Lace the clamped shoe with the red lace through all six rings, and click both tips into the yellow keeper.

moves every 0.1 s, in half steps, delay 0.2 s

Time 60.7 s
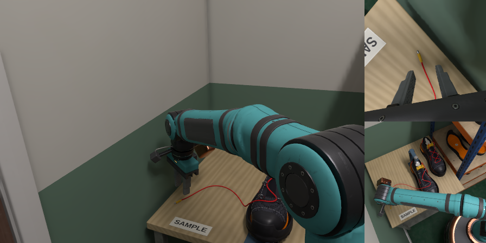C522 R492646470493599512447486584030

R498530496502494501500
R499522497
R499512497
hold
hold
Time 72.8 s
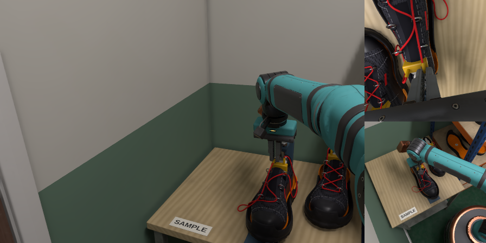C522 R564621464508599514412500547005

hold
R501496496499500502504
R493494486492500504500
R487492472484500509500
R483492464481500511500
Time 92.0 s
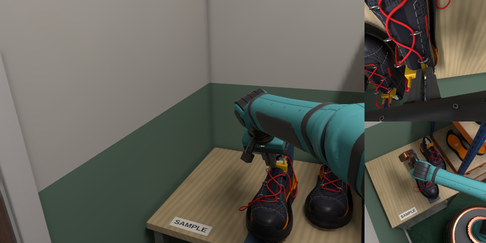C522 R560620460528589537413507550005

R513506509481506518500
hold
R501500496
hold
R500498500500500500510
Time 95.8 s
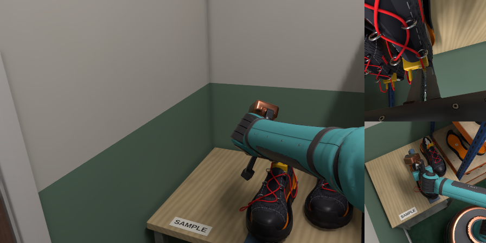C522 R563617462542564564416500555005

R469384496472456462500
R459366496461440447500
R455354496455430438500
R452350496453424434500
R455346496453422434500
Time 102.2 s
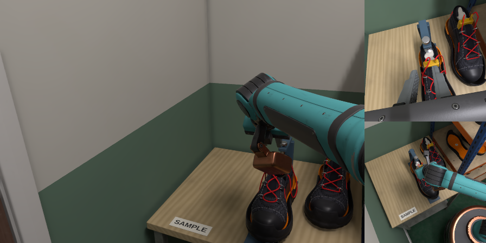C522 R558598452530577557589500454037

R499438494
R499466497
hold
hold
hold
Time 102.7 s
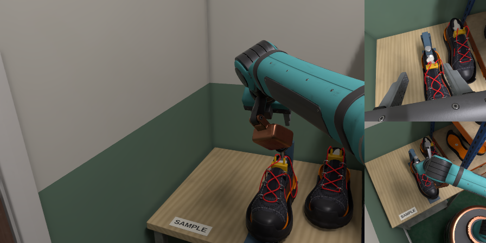C522 R557583451530577557589499454066

hold
hold
hold
hold
hold
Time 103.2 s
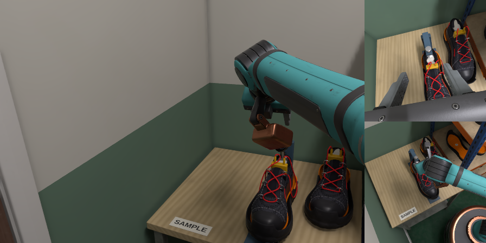C522 R557583451530577557589499454066

hold
hold
hold
hold
hold
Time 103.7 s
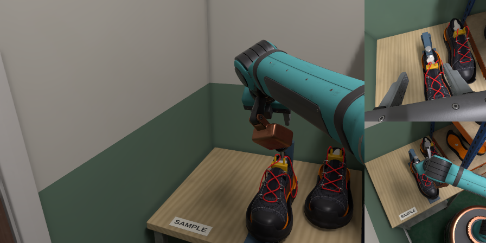C522 R557583451530577557589499454066

done
